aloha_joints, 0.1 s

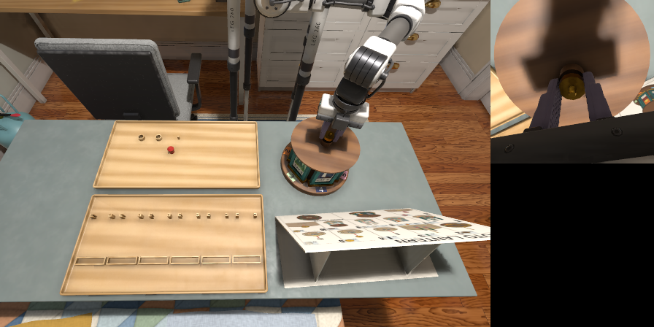R joints -100 92 86 124 86 92 158, 554 248 971, 0 0 -100, 3 100 0, 27. Torso joints 683. Base. Camera 1018 111 1509, -50 -11 -86, -25 97 2
[-1.747, 1.603, 1.500, 2.160, 1.505, 1.614, 2.757, 0.25, 0.683, 0.000, 0.000, 0.000]

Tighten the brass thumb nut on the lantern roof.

[-1.748, 1.603, 1.500, 2.161, 1.505, 1.614, 2.760, 0.37, 0.683, 0.000, 0.000, 0.000]
